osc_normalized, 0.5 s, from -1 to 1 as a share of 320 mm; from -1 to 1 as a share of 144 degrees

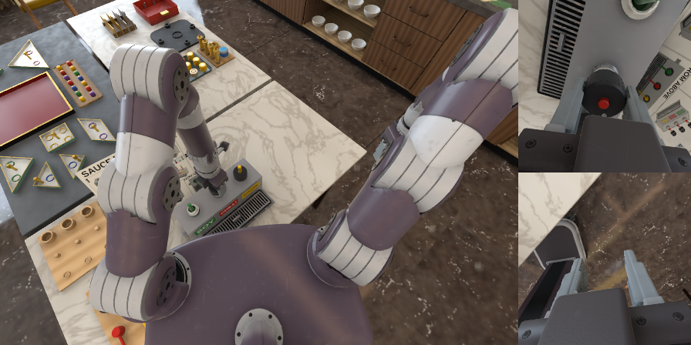R 331 -457 1069, -1 0 -100, 1 -100 0, 48. L 356 86 955, -1 1 -100, 72 69 0, 49. Base. Camera 7 -12 1692, 46 -7 -89, -15 -99 0

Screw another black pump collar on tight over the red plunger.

[0.000, 0.000, 0.000, 0.000, 0.000, 0.000, -0.03, 0.001, -0.001, -0.064, 0.000, 0.000, 0.000, 0.03, 0.000, 0.000, 0.000]
